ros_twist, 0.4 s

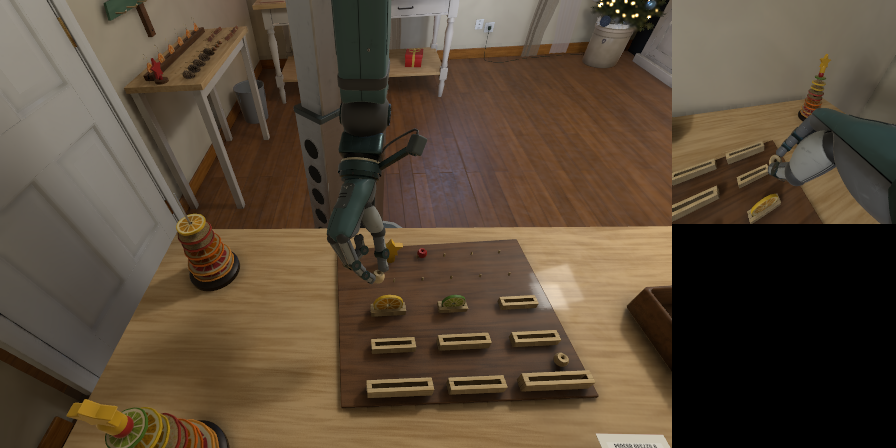R 391 -394 149, 56 -1 -83, -1 -100 0, 5, tips 15 32 124, 16 59 125, 7 44 66. Base. Camera 597 -621 564, -55 43 -71, 67 74 -7

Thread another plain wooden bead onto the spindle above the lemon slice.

twist: {linear: {x: -0.222, y: -0.105, z: 0.090}, angular: {x: 0.00, y: -0.01, z: -0.49}}
gripper: {position: 0.000}
thumb: {thumb_x: 0.000, thumb_y: 0.000, thumb_z: 0.000}
index: {index_x: 0.000, index_y: 0.000, index_z: 0.000}
middle: {middle_x: 0.000, middle_y: 0.000, middle_z: 0.000}
cmd_vel: {linear: {x: 0.000, y: 0.000}, angular: {z: 0.000}}
